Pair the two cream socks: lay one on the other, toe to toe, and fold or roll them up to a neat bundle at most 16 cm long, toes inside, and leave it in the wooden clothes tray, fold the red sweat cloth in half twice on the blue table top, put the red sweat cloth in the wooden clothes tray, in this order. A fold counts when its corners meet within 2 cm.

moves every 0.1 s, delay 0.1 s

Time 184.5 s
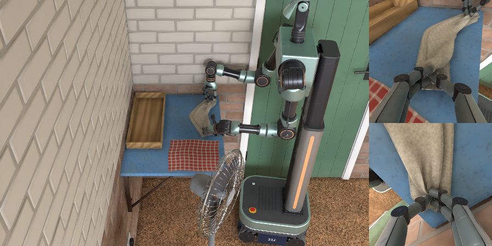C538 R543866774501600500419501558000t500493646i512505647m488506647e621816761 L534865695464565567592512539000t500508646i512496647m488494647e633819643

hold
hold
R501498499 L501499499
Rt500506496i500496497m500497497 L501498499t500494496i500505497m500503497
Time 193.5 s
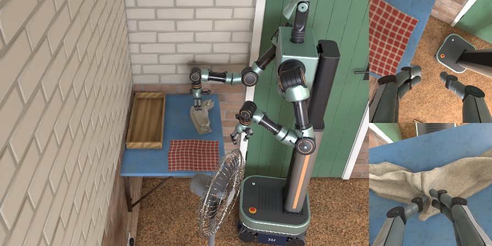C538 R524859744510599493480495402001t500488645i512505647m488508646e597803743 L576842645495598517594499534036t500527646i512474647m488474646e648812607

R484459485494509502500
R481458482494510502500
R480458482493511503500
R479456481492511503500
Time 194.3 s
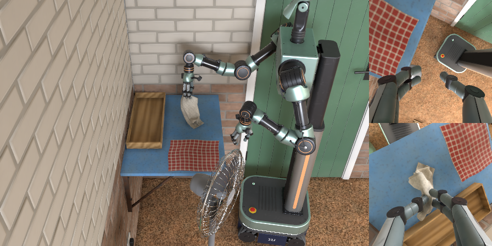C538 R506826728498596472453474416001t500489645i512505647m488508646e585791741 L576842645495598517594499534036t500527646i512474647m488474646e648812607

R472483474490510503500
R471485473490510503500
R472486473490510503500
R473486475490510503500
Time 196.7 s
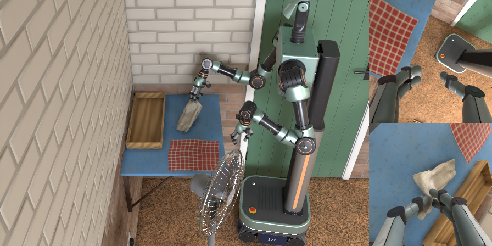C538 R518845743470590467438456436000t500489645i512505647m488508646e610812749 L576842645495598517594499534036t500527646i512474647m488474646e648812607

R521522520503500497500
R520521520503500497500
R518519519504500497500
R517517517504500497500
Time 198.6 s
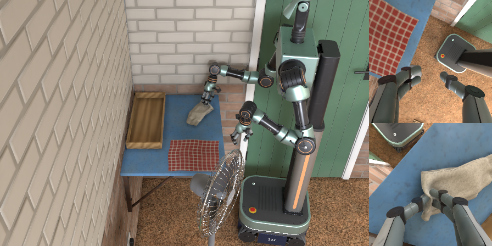C538 R537865762481596479433471431004t500488645i512507647m488510646e626817761 L576842645495598517594499534036t500527646i512474647m488474646e648812607

R501494500t500483500i500520499
R501494500
R500492500t500498500
R499486498501500499500
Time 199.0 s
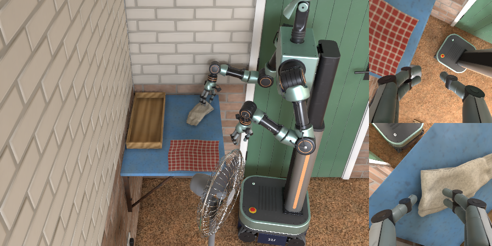C538 R537863762481596479433471431053t500464646i512533647m488534647e626817761 L576842645495598517594499534036t500527646i512474647m488474646e648812607

R497480494501499498500
R489476484503496495500
R482475474505493491500
R476477466506491487500
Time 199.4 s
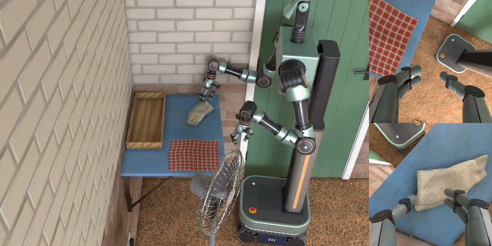C538 R535855759485597481434475429055t500463646i512535646m488535647e620816758 L576842645494598517594500534036t500527646i512474647m488474646e648812607

R474480463506490486500
R480485470504491489500
R489490481503494493500
R496494492
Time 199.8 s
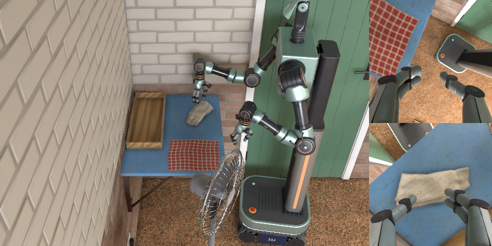C538 R525848745505599487442493419055t500464646i512535646m488535647e600806744 L575842645495598517594499534036t500527646i512474647m488474646e648812607

hold
hold
R501500501500500500500
hold
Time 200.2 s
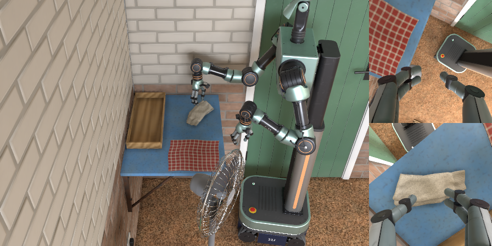C538 R524846743508599489443495418055t500464646i512535646m488535647e597803743 L576842645494598517594499534036t500527646i512474647m488474646e648812607

R500499500
R501500500
R500507499500498500500
R499515499500494499500
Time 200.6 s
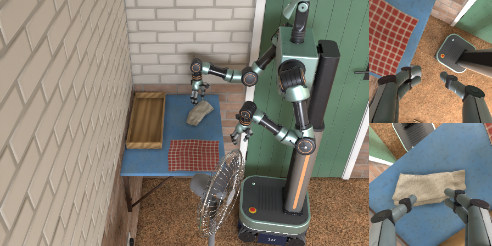C538 R523846743508599489443496418055t500464646i512535646m488535647e597803743 L576842645495598517594499534036t500527646i512474647m488474646e648812607

R498526498501490499500
R497534497501489500500
R498532497501492500500
R499524499
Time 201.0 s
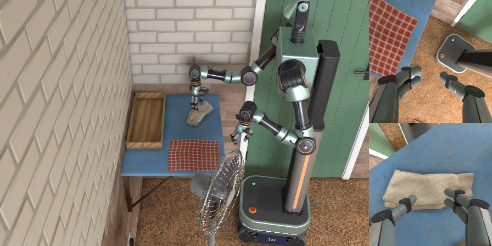C538 R522857742511599491454497411055t500464646i512535646m488535647e596802743 L576842645495598517594499534036t500527646i512474647m488474646e648812607

R501516500500499501500
R502511500
R501506500501500501500
R501503500
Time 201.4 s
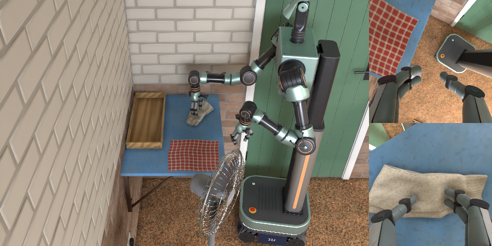C538 R522865742511599492457497410055t500464646i512535646m488535647e595802743 L576842645495598517594499534036t500527646i512474647m488474646e648812607

R501502500
hold
hold
Rt500505500i500496501m500496500
Rm500495500
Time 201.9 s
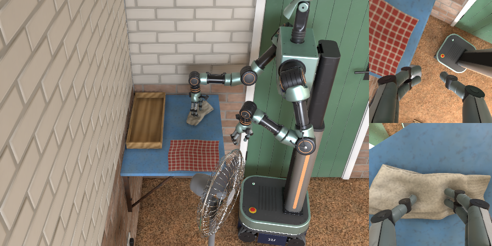C538 R522866742510599493457498410054t500464646i512535646m488535647e595802743 L576842645495598517594499534036t500527646i512474647m488474646e648812607

Rt500505500i500495500m500495500
R501501500499500500500t500506500i500494500m500495500
Rt500506500i500494500m500495500
Rt500506500i500495500m500494500
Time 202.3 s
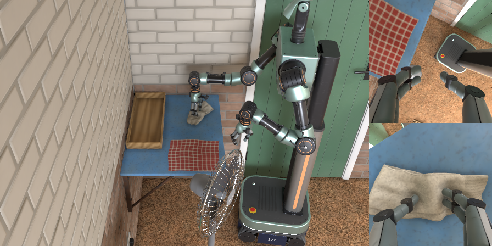C538 R522866742510599493457498410045t500468646i512530647m488530647e595802743 L576842645495598517594499534036t500527646i512474647m488474646e648812607

Rt500506500i500494500m500494500
Rt500506500i500494500m500494500
Rt500506500i500494500m500494500
R502501501499500500500t500506500i500494500m500494500
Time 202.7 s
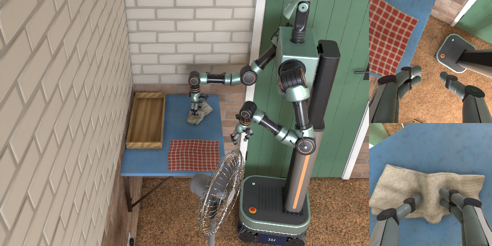C538 R522866742510599493457498410034t500473646i512524647m488525647e595802743 L576842645495598517594499534036t500527646i512474647m488474646e648812607

Rt500507499i500494499m500494499
Rt500507499i500493499m500494499
Rt500507499i500494499m500494499
R502501500499500501500i500494500m500495500
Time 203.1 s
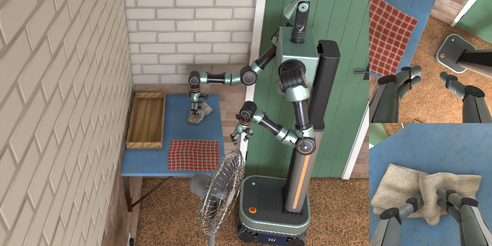C538 R522866742510599492457497410023t500479646i512518647m488519646e595802743 L576842645495598517594499534036t500527646i512474647m488474646e648812607

Rt500506500i500495500m500495500
R502501500499500500500t500501500i500495500m500495500
Ri500494500m500495500
Ri500493499m500494499
Ri500493499m500494499
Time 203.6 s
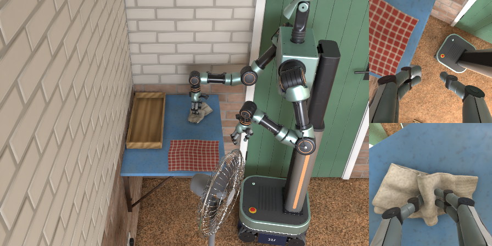C538 R522866742509599491457496410018t500480646i512514647m488515647e596802743 L576842645495598517594499534036t500527646i512474647m488474646e648812607

Ri500493499m500494499
Ri500493499
Ri500493499m500494500
Ri500493499
Ri500493499m500494499
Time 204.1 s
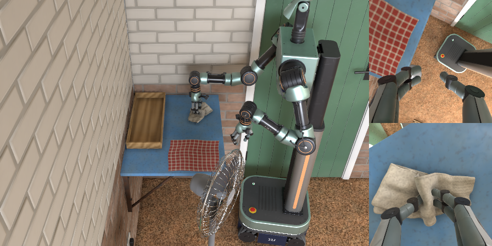C538 R522866742509599491457496410014t500479646i512509648m488511647e596802743 L576842645495598517594499534036t500527646i512474647m488474646e648812607

Ri500497499m500493499
Rm500493499
Rm500493499
Rt500508498i500492497m500494497
Rt500514495i500487495m500490495
Rt500518493i500484493m500487493
hold
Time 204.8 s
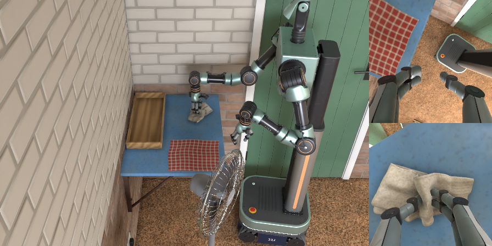C538 R522866742509599491457496410011t500479646i512506648m488507647e596802743 L576842645495598517594499534036t500527646i512474647m488474646e648812607

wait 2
R502497501
R502492501
R501484501
R500475502499500501500
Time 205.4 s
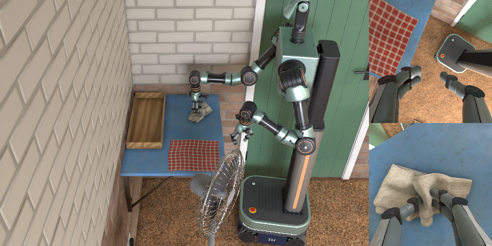C538 R522865742510599491457496410009t500480646i512505647m488506647e596803743 L576842645495598517594499534036t500527646i512474647m488474646e648812607

R500469505498500503500
R500466509497501505500
R499463514496502506500
R498462517495502508500
